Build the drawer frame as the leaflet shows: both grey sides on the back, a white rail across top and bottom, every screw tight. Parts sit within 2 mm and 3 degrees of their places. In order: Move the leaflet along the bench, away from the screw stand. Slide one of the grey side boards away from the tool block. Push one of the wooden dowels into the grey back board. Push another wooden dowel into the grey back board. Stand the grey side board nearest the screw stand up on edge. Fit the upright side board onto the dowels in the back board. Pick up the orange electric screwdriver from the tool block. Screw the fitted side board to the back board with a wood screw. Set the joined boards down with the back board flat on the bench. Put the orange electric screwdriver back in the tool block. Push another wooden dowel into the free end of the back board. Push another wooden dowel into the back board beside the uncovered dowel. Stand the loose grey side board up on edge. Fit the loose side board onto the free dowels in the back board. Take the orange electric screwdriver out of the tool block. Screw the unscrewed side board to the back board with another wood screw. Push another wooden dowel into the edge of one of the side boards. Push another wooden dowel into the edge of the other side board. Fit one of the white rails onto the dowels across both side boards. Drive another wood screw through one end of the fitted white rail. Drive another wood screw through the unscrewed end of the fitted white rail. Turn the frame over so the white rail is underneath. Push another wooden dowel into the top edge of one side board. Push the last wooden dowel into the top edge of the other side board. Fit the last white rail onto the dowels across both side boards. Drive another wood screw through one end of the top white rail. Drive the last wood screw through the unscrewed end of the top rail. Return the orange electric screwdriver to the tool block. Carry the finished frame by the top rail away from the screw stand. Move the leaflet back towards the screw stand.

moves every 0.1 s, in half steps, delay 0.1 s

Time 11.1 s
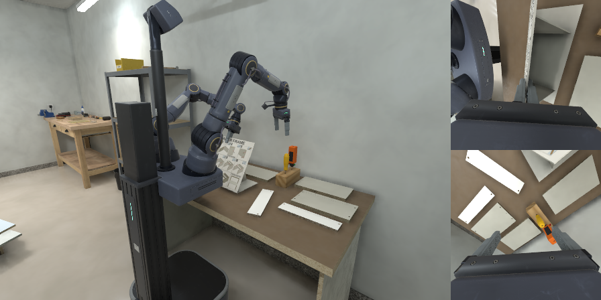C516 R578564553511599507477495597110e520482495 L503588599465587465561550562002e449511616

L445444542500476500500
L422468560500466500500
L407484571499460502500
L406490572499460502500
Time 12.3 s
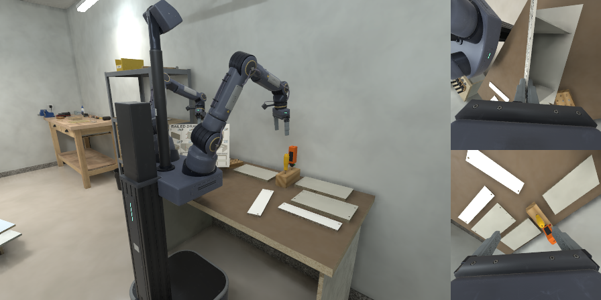C516 R578564553512599507477495597110e520482495 L454575637501586450502550586002e401494616

L403506566500458500500
L401506569500456500500
L400508566499456502500
L400508566499458502500
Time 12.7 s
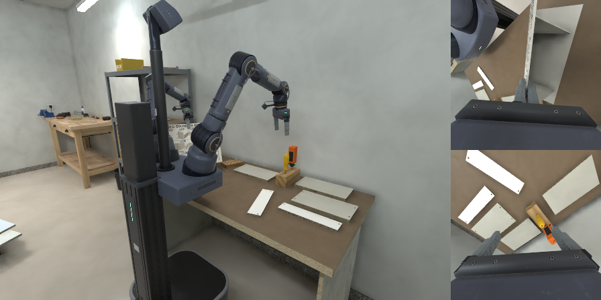C516 R578564554512599507477495597110e520482495 L433576652516587453474550583002e392494614

L400508566499458502500
L403510566500458500500
L419524555500464500500
L440540538500474500500
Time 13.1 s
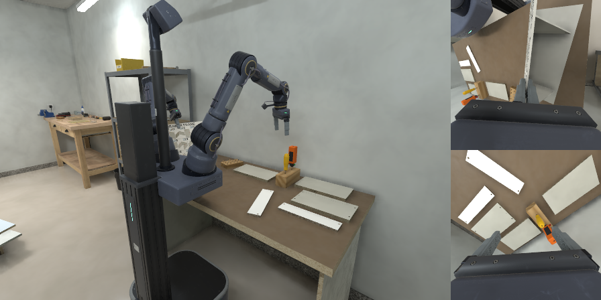C516 R578564554512599507477495597110e520482495 L412578666530586460449550570002e386499617

L469554519
L489556505500496500500
L500544497e491522516
L501526496
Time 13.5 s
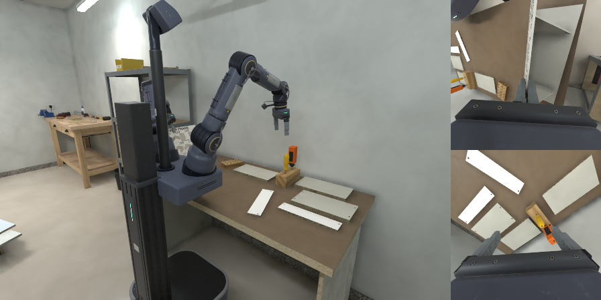C516 R578564554512599507477495597110e520482495 L404589672535587464441550564002e383505622

hold
L501500496
L501498498
hold
L501500498500500500540
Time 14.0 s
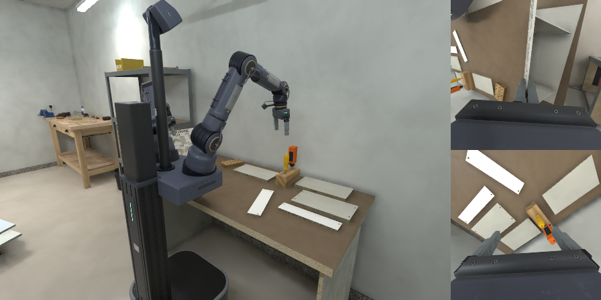C516 R578564554512599507477495597110e520482495 L404593672534587464441550563002e382507623

L500500497500500500540
L500500497500500500540
L500500497500500500540
L500498497500500500538
hold
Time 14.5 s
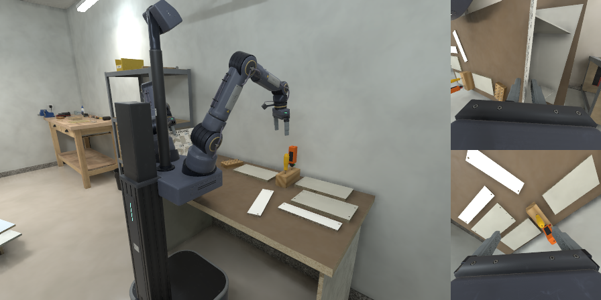C516 R578564554512599507477495597110e520482495 L404593672534587463441550563028e382507623

hold
hold
L498494499
L490476507
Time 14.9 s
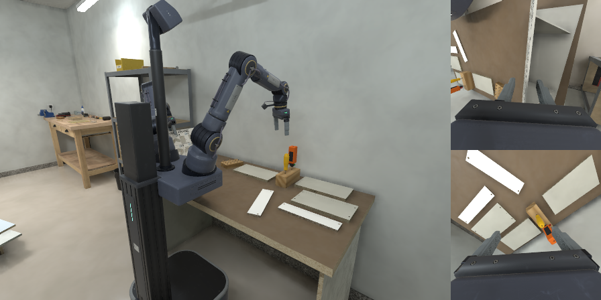C516 R578564554512599507477495597110e520482495 L404593672534587463441550563045e382507623

L483452517
L478432524506500502500
L484418523514502505500
L509414511531508515500
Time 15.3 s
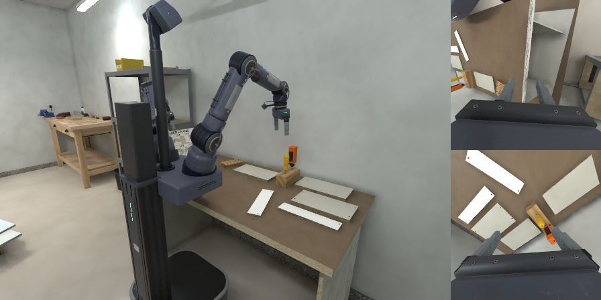C516 R578564554512599507477495597110e520482495 L400582676533588466441548565045e382506622

L540416496547514527500
L567430486555516533500
L577452482555516533500
L568474485543514526500
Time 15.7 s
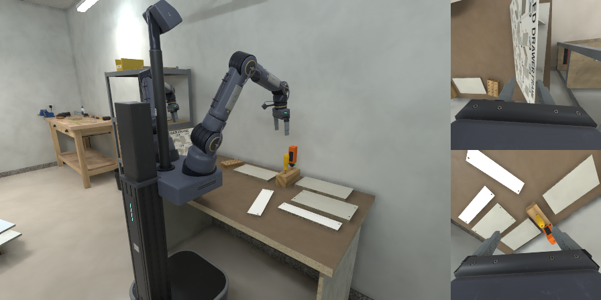C516 R578564553512599507477495597110e520482495 L410567676513599496442511581045e386490607

L547488490529510518500
L524496495516504509500
hold
hold
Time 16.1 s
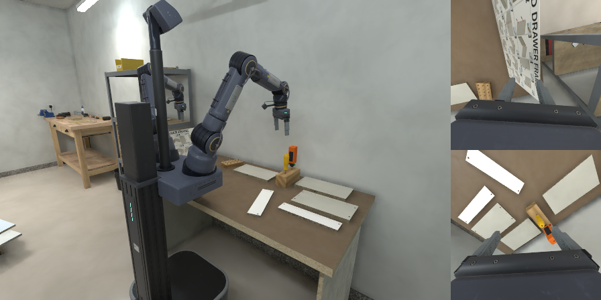C516 R578564554512599507477495597110e520482495 L418565674501599514447489584045e389483597

hold
hold
L500500497
L499500494
L499500494499500502500
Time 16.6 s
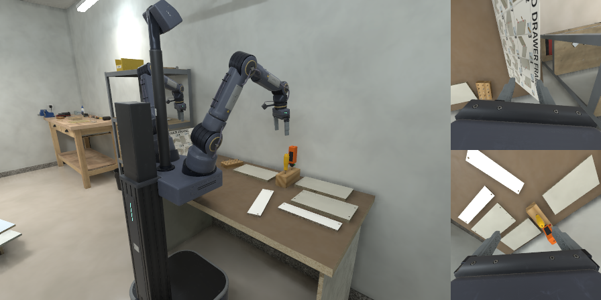C516 R578564554512599507477495597110e520482495 L418565674502599514447489584045e389483597

hold
L500498497500500500500
hold
hold
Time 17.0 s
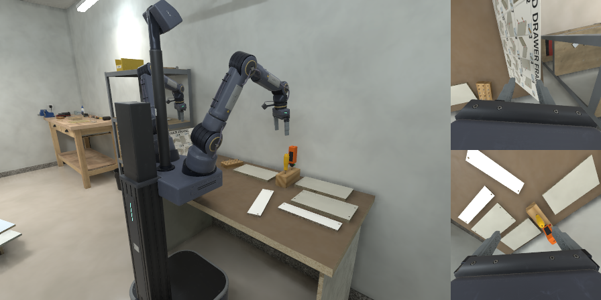C516 R578564554512599507477495597110e520482495 L418565674501599513447489584045e389483597

B503495498
B507485494
L504498498 B513473489
B518463484
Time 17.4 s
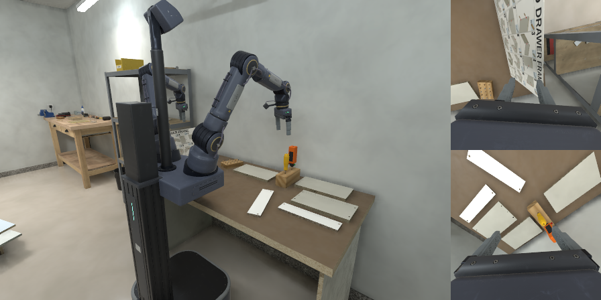C516 R582564551512599507478496598110e523482493 L423565673502599513448490585045e392483596

B522455480
B524449478
B527442476
B529440475
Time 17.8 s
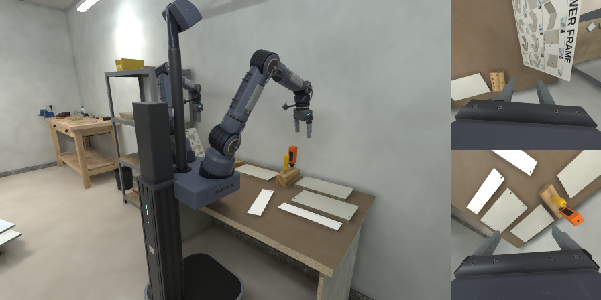C516 R605564536512599506484496599110e541482483 L455565667502599513453490588045e416483593

B529439474
B528441475
B526444476
B524449478
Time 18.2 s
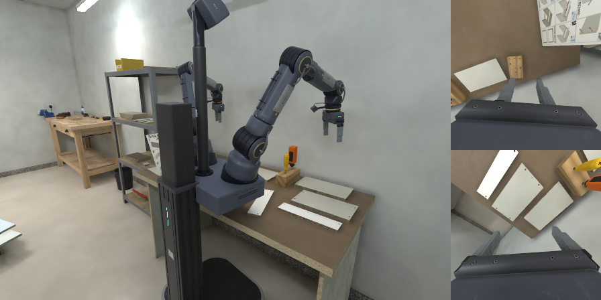C516 R633564514512599506492495600110e565482467 L493565656503599513459489591045e448483586

B521456481
B517466486
B512476490
B506488494
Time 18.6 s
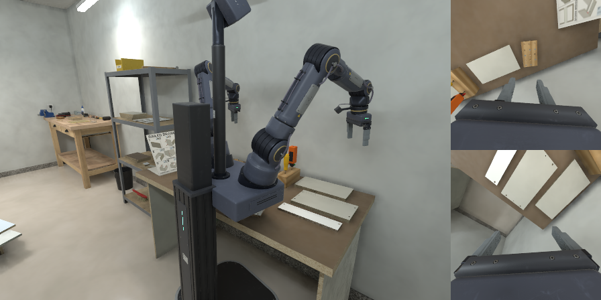C516 R652565498513599505497495600110e582482453 L519565647504599513464489593045e473483578

hold
hold
hold
hold
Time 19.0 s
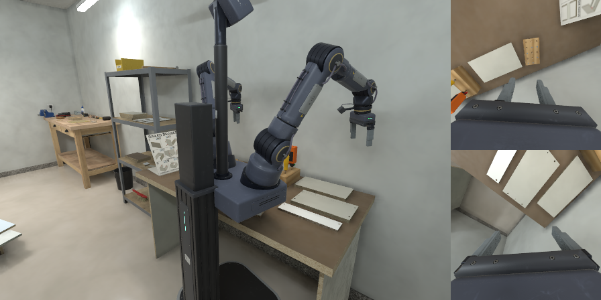C516 R653564497513599505497495600110e584482451 L521565647504599513465489593045e476483577

hold
hold
hold
R495518515500496500500
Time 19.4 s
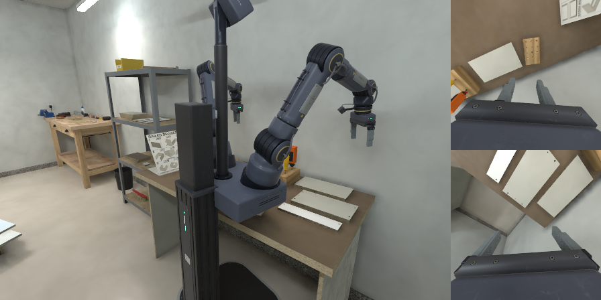C516 R653564497513599505497495600110e584482451 L521565647504599513465489593045e477483577

R494542537499494502500
R491570559498490504500
R489586574498486504500
R488596580498484504500
